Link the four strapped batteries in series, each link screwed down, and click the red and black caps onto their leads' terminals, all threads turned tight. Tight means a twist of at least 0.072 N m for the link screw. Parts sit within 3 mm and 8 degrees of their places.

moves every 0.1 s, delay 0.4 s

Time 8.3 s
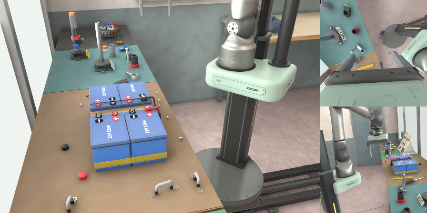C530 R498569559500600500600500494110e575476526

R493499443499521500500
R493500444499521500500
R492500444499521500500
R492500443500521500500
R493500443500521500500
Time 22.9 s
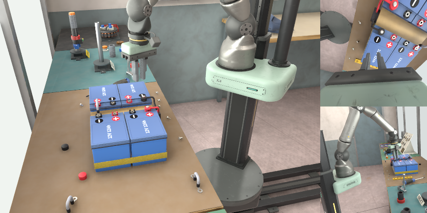C530 R487602467494600502427497431019e541486514

R509541510501500500500e473515485
R505530506501500500500e481512484
R503518502e489508487
R501511500e493505491
R500506500e496503495
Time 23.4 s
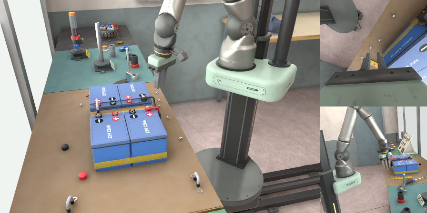C530 R502620484488599508439499421019e544485512

R499503500e498502498
R499501500e500501499
Re500500499
hold
hold
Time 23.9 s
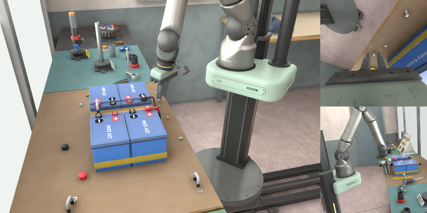C530 R503630486488599509439500421019e537489506

hold
R500505500500501501500
R500509501500502501500
R500510500
R500508501500501500500
R500505500
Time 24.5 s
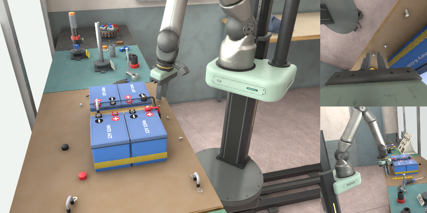C530 R503630486488599509439500421019e537490506

R500503500
hold
hold
R500501500500500500494
hold
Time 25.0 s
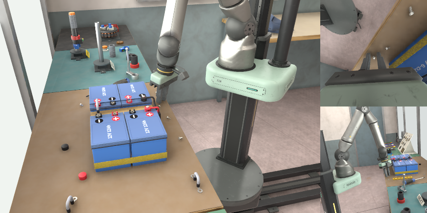C530 R503635486487599510437500422019e535492502

R499501499500500500495
hold
R499501500500500500497
hold
hold
hold
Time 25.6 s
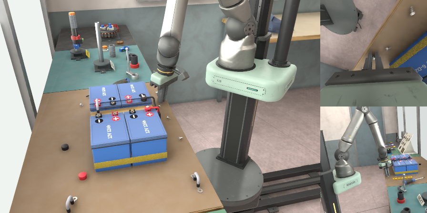C530 R503635486488599510437500422009e534492501

R500495500
R500488499
R498476498502497501500e513488519
R495464495504492501500e520484523
R491455490507484500500
R488452483510476499500
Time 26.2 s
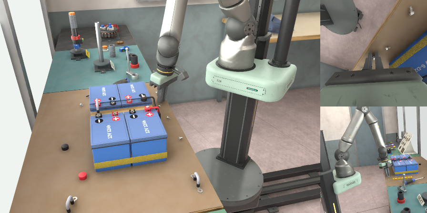C530 R503634486488599510437500422008e535492502

R484456477515468498500
R480463474519462496500
R477476470522459494500
R475488469524457492500
R475494467525457489500
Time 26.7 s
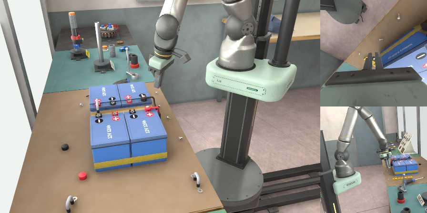C530 R499614482484597517457508410008e546484511

R475494467526458487500e466528472
R475493468527459485500e468531471
R475493469528461483500e473532468
R476492468529463481500e477535466
R476492467530464480500
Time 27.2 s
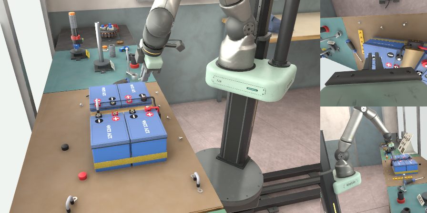C530 R487601465475588540533546418008e537491502

R476492467530466478500
R476492467531469476500
R473492464532474478500
R471494462531480482500e509556444
R474506464524488491500e516562445
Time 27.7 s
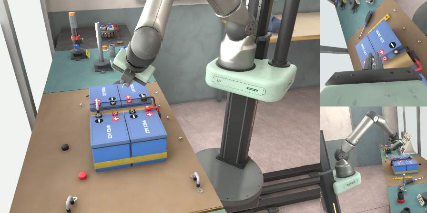C530 R473597448466571561588548494008e522509484

R480518469515495500500
R488524483508498503500
R495522495
R498515500
R499511499
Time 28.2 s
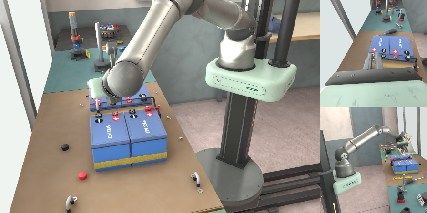C530 R460594430460549577590503544008e523538458

R500506500
R500503500
hold
hold
hold
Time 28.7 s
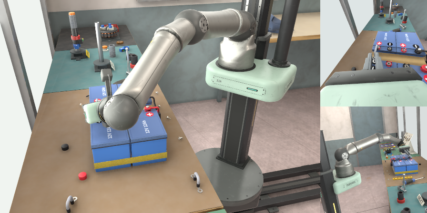C530 R456605424457540581588500547008e524554451

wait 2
R500501502
R500503502500501500500
R500503502
hold
R500501500
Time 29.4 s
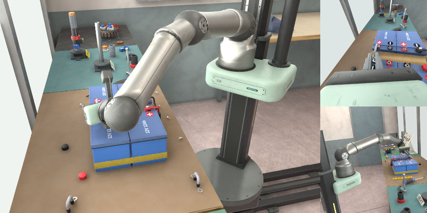C530 R456605424457540581588500547008e524554451

hold
hold
hold
hold
hold
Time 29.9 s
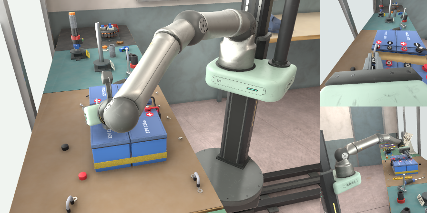C530 R456607424458540581589500546008e524555451

R500501500500499500500
R500503500
R500504500
R500504500
R500504500
R500504500
hold
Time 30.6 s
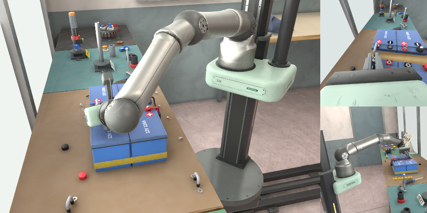C530 R456607424457540581588500547008e524554451

hold
hold
hold
R500500500500500500500
hold
hold
